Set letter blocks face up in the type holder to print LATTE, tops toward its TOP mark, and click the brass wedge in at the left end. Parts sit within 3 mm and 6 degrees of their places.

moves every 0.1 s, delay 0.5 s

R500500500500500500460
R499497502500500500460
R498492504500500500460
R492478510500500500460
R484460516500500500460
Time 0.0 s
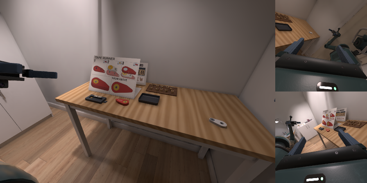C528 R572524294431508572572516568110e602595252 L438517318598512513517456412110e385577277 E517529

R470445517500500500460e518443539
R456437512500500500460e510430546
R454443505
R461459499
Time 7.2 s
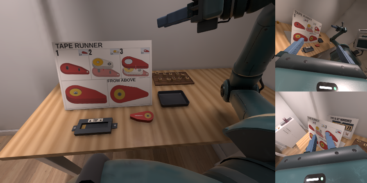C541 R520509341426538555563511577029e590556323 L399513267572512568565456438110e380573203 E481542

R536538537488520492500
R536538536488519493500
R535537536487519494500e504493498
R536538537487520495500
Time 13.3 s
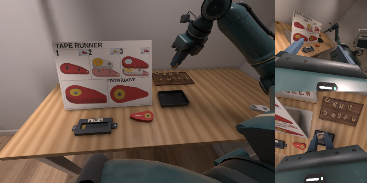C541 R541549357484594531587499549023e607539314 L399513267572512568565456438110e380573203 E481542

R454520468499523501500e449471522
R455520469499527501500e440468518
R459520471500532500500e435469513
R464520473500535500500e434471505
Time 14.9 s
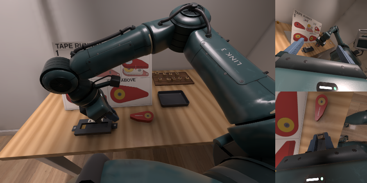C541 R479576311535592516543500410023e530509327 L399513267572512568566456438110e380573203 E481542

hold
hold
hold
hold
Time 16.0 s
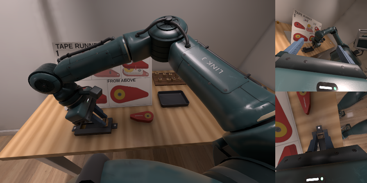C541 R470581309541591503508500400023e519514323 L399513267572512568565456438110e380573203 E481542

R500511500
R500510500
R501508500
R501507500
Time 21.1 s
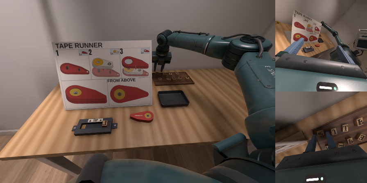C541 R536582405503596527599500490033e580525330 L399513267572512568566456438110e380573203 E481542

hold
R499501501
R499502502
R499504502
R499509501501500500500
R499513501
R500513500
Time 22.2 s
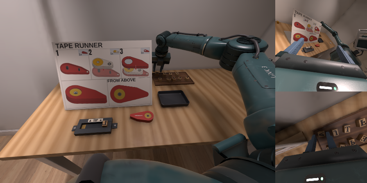C541 R536584406503596527599500489033e578526331 L399513267572512568565456438110e380573203 E481542

R500500500500500500484
hold
hold
hold
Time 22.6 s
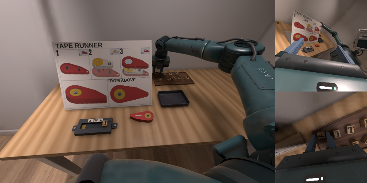C541 R536589406503596528599500489033e578528331 L399513267572512568565456438110e380573203 E481542

hold
R500500500500500500492
hold
hold
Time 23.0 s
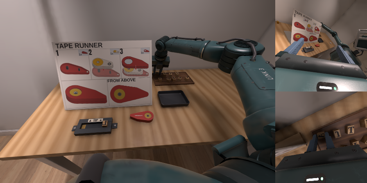C541 R536589406503596528599500489024e579528331 L399513267572512568565456438110e380573203 E481542

R500494500
R500488500
R500480500
R502475498
R507477492499500500500e510487494
R514481484499499500500
R522481472498499500500
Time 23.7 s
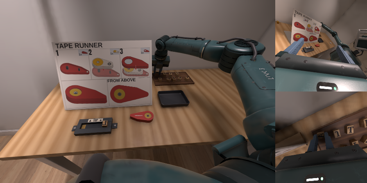C541 R536587406503596528599500490023e579528331 L399513267572512568565456438110e380573203 E481542

R525477461498499500500
R523476452
R518480446499502500500e538494472
R508485442499505500500
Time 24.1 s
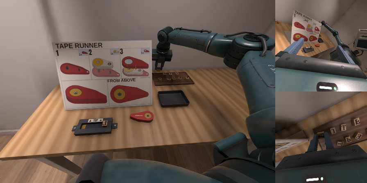C541 R538578403503596527599500490023e580524329 L399513267572512568565456438110e380573203 E481542

R498489439499507500500
R487493441500510499500
R478498443500513499500
R469502447500516499500
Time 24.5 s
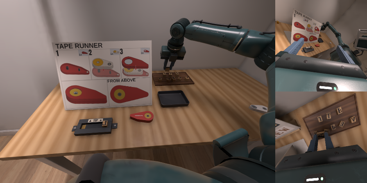C541 R547569386502596526600500491023e597521321 L399513267572512568565456438110e380573203 E481542

R463504451500518500500e477484516
R458507456500521500500e463479523
R454508461500523499500
R451509467500524499500
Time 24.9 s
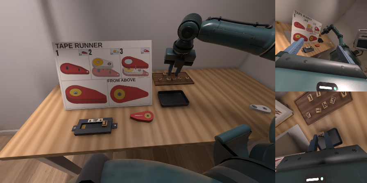C541 R544564361506596527598500478023e607520312 L399513267572512568565456438110e380573203 E481542

R449510470499525500500
R448510474499527501500e435489518
R447510477499528502500e436492512
R447509479498528503500e441498507
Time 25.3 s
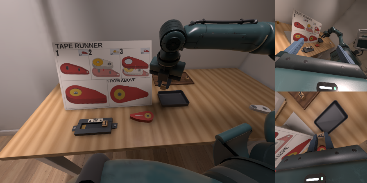C541 R528566341514596525588500452023e598514318 L399513267572512568565456438110e380573203 E481542

R447509479498528504500e445502503
R448509477498525504500e447503499
R448511474499522503500
R449514475500519500500
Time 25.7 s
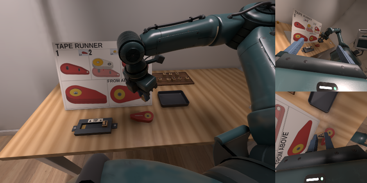C541 R506570329522596518564500423023e571508328 L399513267572512568566456438110e380573203 E481542

R452517479500516498500
R462516486501512497500
R475512492501507498500
R488506497500503500500
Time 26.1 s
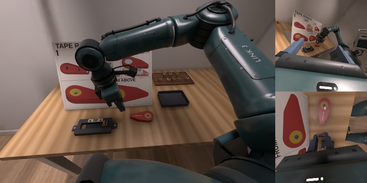C541 R483574319523597507530500405023e546508330 L399513267572512568566456438110e380573203 E481542

R497502499500501500500
R500500500
R500500500500500500500
hold
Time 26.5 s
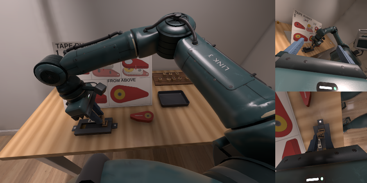C541 R465581311527596503509500400023e523513325 L399513267572512568566456438110e380573203 E481542

hold
hold
R501502500e500497499
R501504500
R501507500
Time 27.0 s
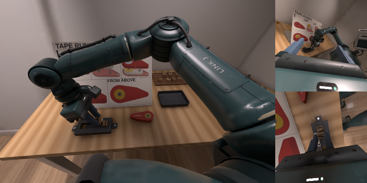C541 R463582311527596502507500400023e520514324 L399513267572512568565456438110e380573203 E481542

R500510500
R500511501
R501510500
R501508500
R501507501
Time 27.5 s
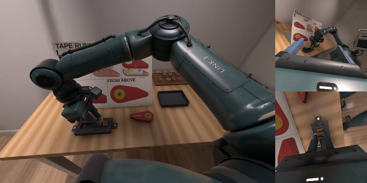C541 R463583311527596502507500400023e520514324 L399513267572512568565456438110e380573203 E481542

R501504501
hold
hold
hold
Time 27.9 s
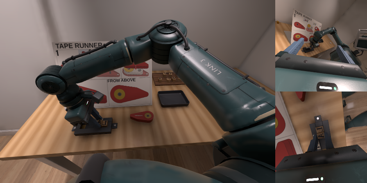C541 R463587311527596502507500400023e519516324 L399513267572512568565456438110e380573203 E481542

R500500500500500500510
R500500500500500500507
hold
hold
hold
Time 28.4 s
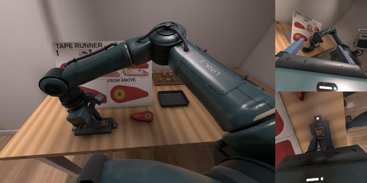C541 R463589311527596502507500400023e520517325 L399513267572512568565456438110e380573203 E481542

hold
R500495500
R500490500
R502483500500501500500
R505479501500504499503
R512480502500513498500
